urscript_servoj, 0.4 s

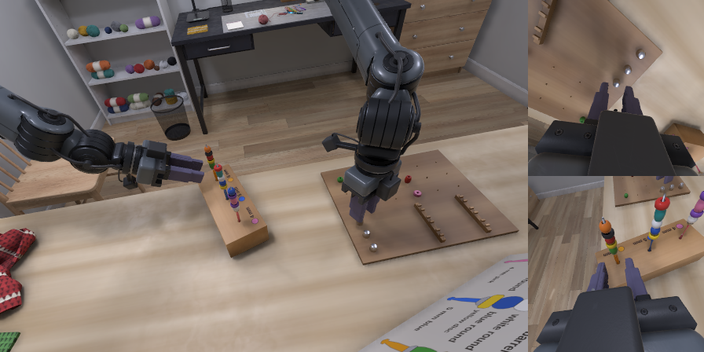R joints 1 40 -73 85 -14 13 2, 155 -40 93, 6 85 -52, 100 -7 0, 30. L joints -3 13 -6 75 -33 -67 57, 365 265 54, 0 -1 -100, 32 -95 1, 26. Torso joints 786. Base. Camera 648 17 512, -70 14 -70, 29 95 -10
servoj([0.0139, 0.7018, -1.2761, 1.4884, -0.2420, 0.2309, 0.0380]) # right
rq_move(172) # right
servoj([-0.0600, 0.2220, -0.1115, 1.3127, -0.5831, -1.1645, 0.9982]) # left
rq_move(186) # left
set_torso([0.786])
set_base([0.000, 0.000, 0.0000])

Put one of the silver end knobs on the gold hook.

servoj([0.0143, 0.6978, -1.2767, 1.4841, -0.2418, 0.2309, 0.0370]) # right
servoj([-0.0589, 0.2241, -0.1180, 1.3075, -0.5759, -1.1582, 0.9973]) # left
set_base([0.000, 0.000, -0.0001])
